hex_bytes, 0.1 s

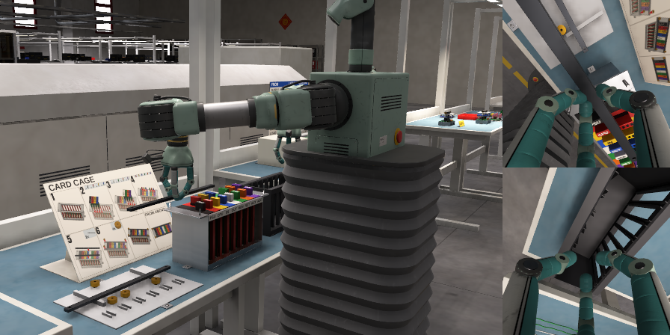R 147 377 2038, -1 100 0, -82 -1 57, 30, tips 0 -23 147, 20 12 146, -20 11 147. L -207 394 1528, -1 100 1, -82 -2 57, 7, tips 0 22 146, 5 -4 145, -5 -4 145. Base. Camera 627, 0 20 98, 100 -2 0

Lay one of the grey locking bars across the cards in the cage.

800800800800800800C988008008008008008008008008006EA7AD7FA800800800EC5800800800800800800800800800800800800
